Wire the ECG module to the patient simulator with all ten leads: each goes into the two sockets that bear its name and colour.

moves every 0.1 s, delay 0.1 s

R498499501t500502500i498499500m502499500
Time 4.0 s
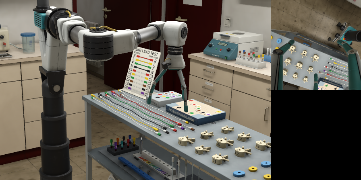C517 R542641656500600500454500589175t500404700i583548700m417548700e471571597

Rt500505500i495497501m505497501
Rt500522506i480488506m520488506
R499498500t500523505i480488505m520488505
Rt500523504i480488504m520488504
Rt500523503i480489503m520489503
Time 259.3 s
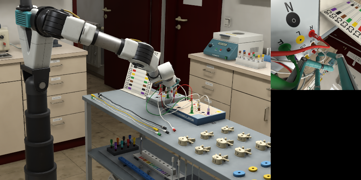C517 R557681844518558580511418557041t500553654i506511698m492512698e509601710

R499490505
R498492504i492495497m509495497
Ri493500498m508499498
Ri493502498m507502498
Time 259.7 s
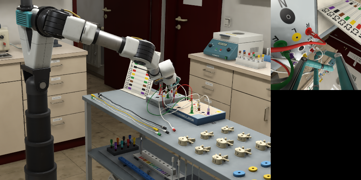C517 R557679845518559579511419558033t500553654i506503697m493505698e509599711

Ri494503499
Ri495502499
Ri507504500m495503500
Ri506504499m492504500
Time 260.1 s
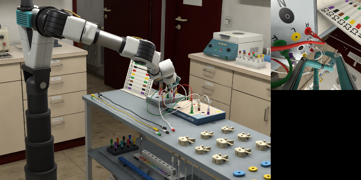C517 R557679845518559579511419558033t500553654i506504697m493505698e509599711

Ri506503498m492504500
Ri504502499m495503500
Ri501500502m500500501
Ri499499503m502498502
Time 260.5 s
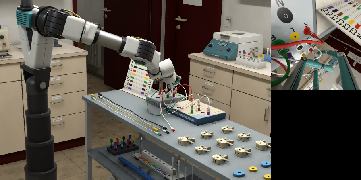C517 R557678846518559579511419558044t500553654i513508696m486509698e509599711

hold
Ri499499502
hold
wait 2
R497484496499500500500
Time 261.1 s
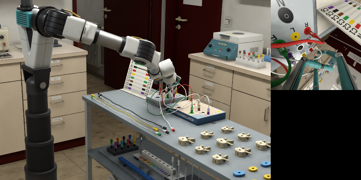C517 R557678846518559579511419558041t500553654i512507700m488507699e509599711

R496469492498500500500
R495451485496499501500e514450483
R493444477492498501500e515434482
R494448464486496501500e513427481
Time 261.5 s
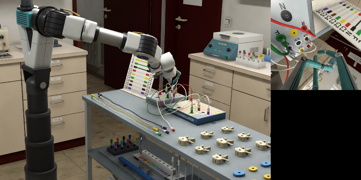C517 R557665841517562576511422561040t500553654i512507700m489506699e513586705

R493470467486496501500e507448486
hold
hold
R497499501
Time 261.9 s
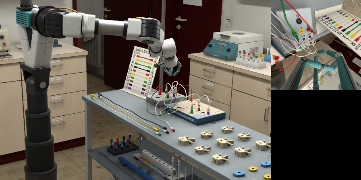C517 R555658832514571569509429570040t500553654i512507700m488507699e515574701

hold
hold
R495495486497499500500
R494492472492498501500
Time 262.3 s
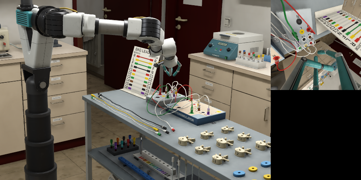C517 R555658832514571569509430571040t500553654i512507700m488507699e515573701

R493491454484496501500
R492492444476494501500
R491495438470493502500
R491496436467492502500e498469501
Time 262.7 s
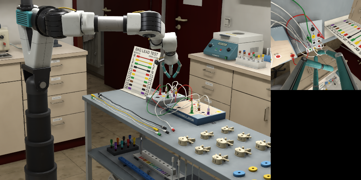C517 R553657812510586550505449586040t500553654i512507700m488507699e515563694

R491496435466492503500
R491496435466491502500
R491499434466492502500
R492503434465492501500e498486516
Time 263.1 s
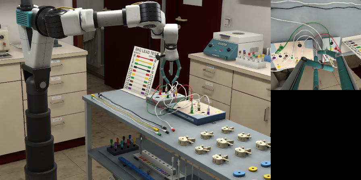C517 R550657786504599514497486599040t500553654i512507700m488507699e514555695

R492509434465492500500
R492515435466492499500e501506516
R491523435467492497500e503521511
R491529436469493496500e504531507
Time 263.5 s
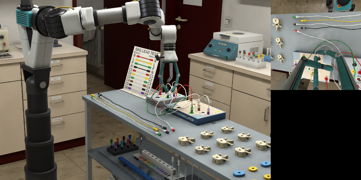C517 R548662760506596474487526596040t500553654i512507700m488507699e514555699

R491534438470493495500e503537503
R492536441472493496500e503537506
R494538451478494497500
R497537463486496498500e500532502
